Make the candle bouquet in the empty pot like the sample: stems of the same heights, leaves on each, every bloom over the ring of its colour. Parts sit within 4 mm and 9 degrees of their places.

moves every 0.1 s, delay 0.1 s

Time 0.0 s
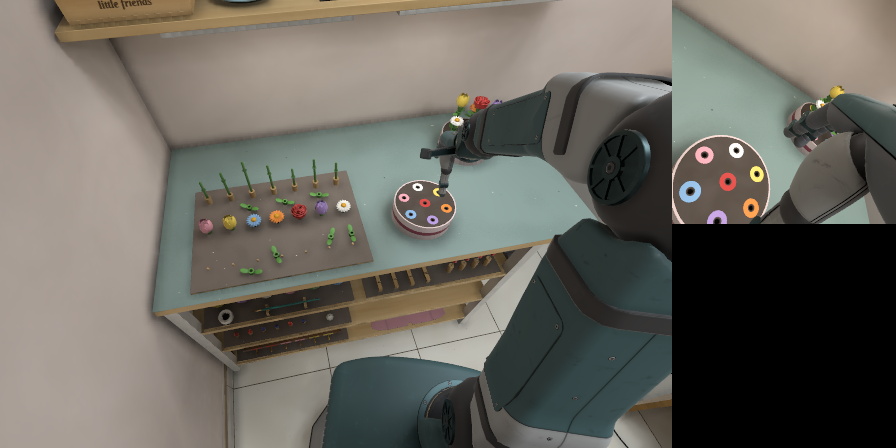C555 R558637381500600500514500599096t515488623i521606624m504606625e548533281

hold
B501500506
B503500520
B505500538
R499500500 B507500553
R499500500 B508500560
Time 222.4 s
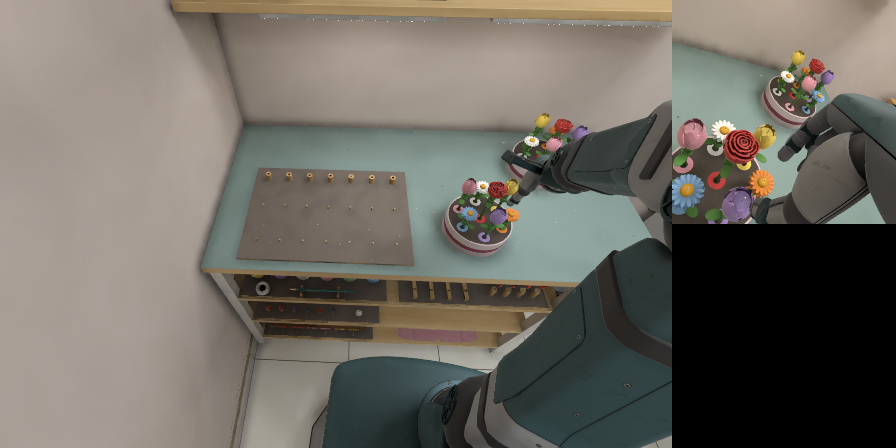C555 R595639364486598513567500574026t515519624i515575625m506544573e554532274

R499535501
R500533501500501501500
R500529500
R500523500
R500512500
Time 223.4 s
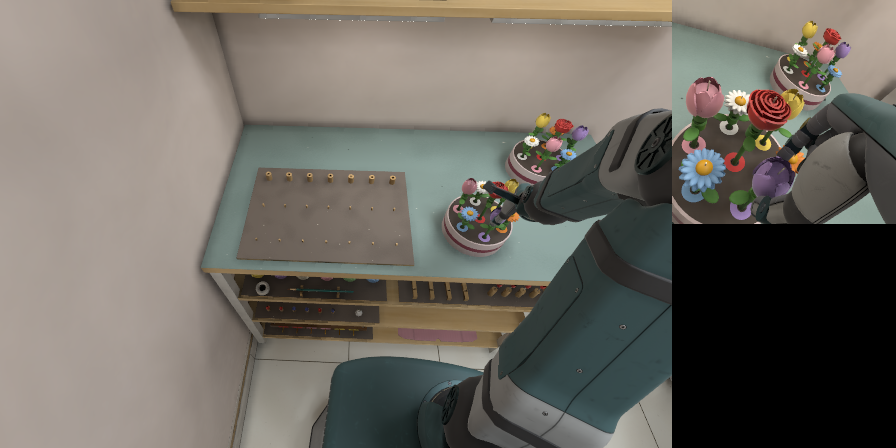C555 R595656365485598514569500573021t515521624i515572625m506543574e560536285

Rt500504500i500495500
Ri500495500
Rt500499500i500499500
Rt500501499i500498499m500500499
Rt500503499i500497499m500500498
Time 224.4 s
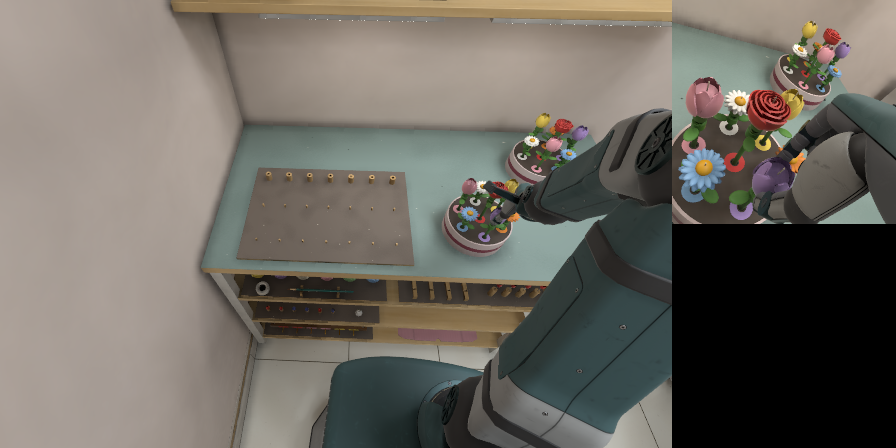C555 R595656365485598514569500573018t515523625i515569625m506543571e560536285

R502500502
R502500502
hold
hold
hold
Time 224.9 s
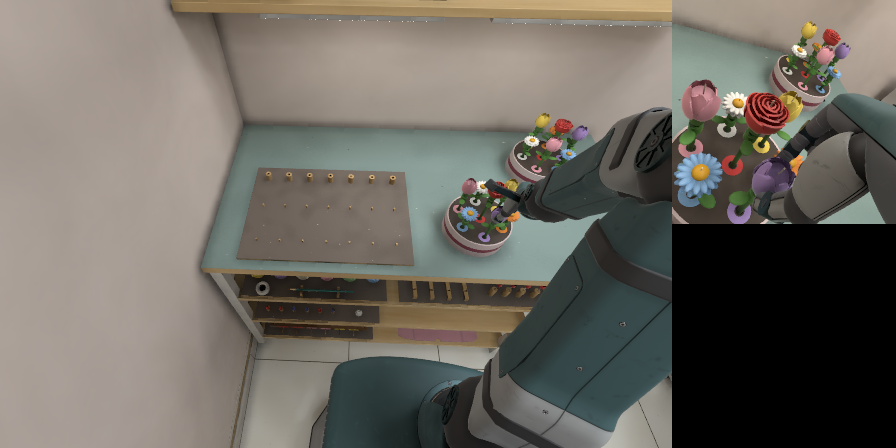C555 R596656366485598514569500573018t515523625i515569625m506544571e561536286

R500500500501500500500t500501500i500498500
Rt501500500i500499500
Rt500498500i500502500
Rt500496500i500505500
Rt500496500
Rm500500501
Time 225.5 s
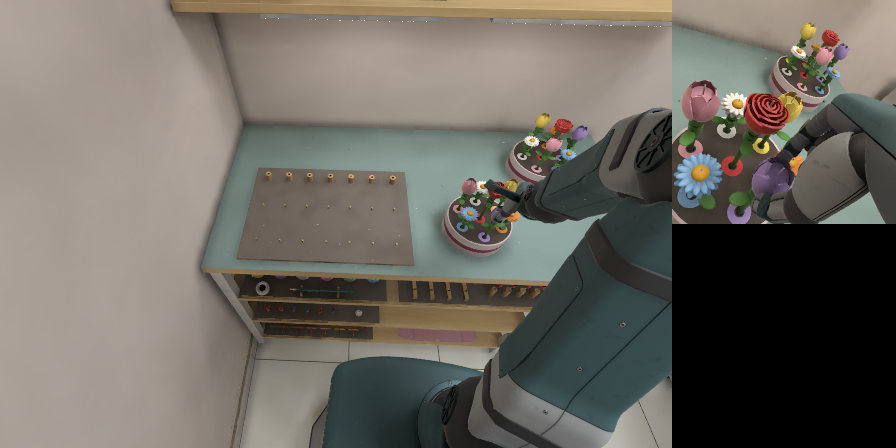C555 R596656366485598515569500573022t515520625i515572625m506543571e560536286

Rt500499500m500500502
Rm500500503
R500494499
R500483499t500501500
R501474497499499499500
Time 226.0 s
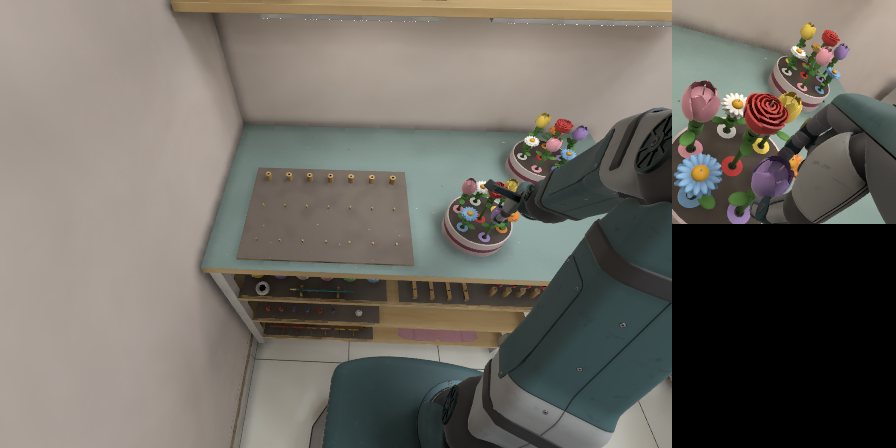C555 R596654365485598514569500573025t515519625i515574625m506543574e559535283

R502472492498497497500
R504475487496495495500t500495500i500505500
R505479483495493494500
R505481481494492493500
R505482481494492493500
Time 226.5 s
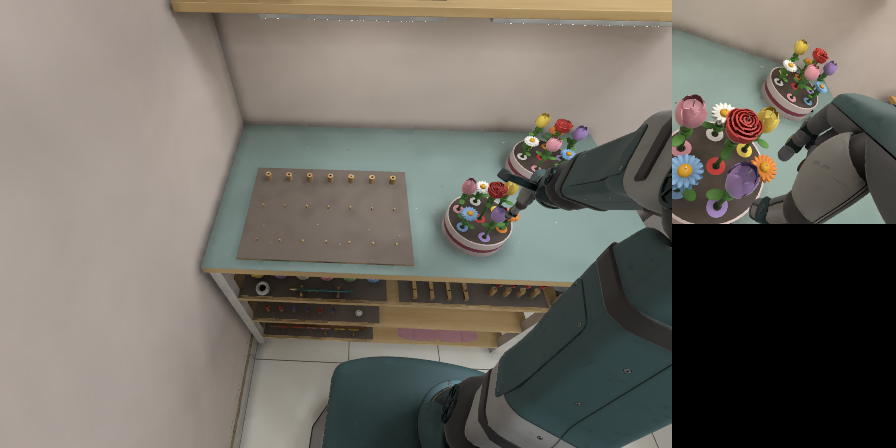C555 R598641359492599508562499578030t515515625i515578625m506543574e553531271

R505483483495493494500
R505487486496494495500
R504492491497496497500
R502496496
hold
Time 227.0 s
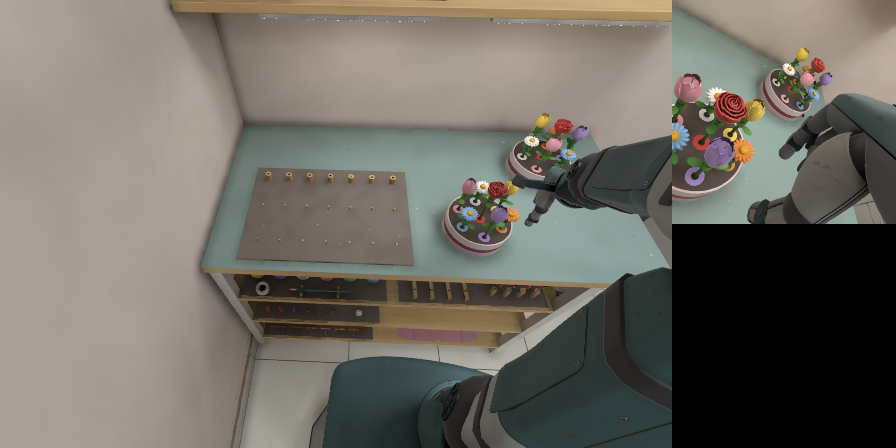C555 R600634352500600500553500585032t515514625i515579625m506543574e550530264

hold
hold
hold
hold
hold
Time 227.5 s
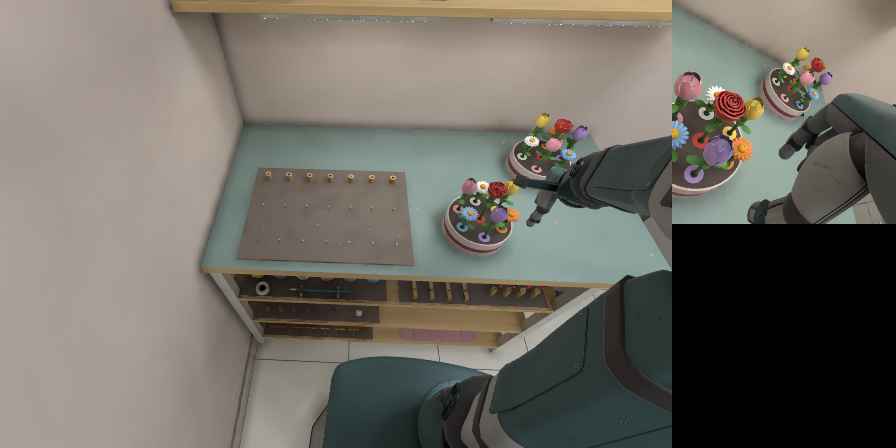C555 R600634352500600500553500585032t515514625i515579625m506543574e550530264

hold
hold
hold
hold
hold
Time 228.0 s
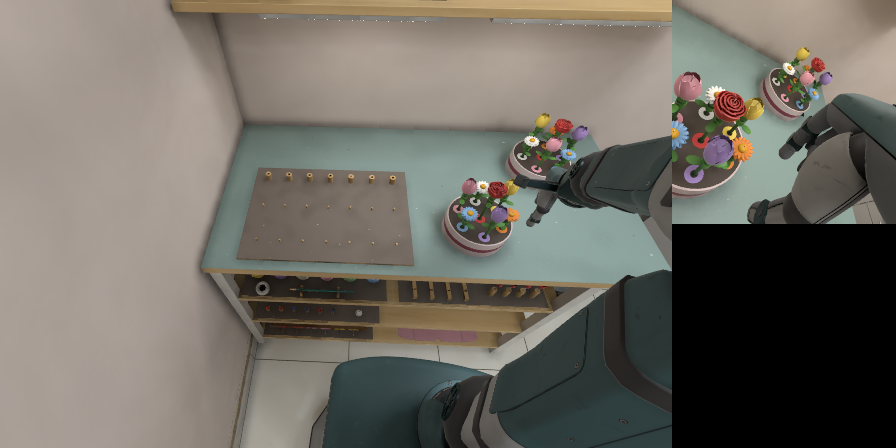C555 R600634352500600500553500585032t515514625i515579625m506543574e550530264

done
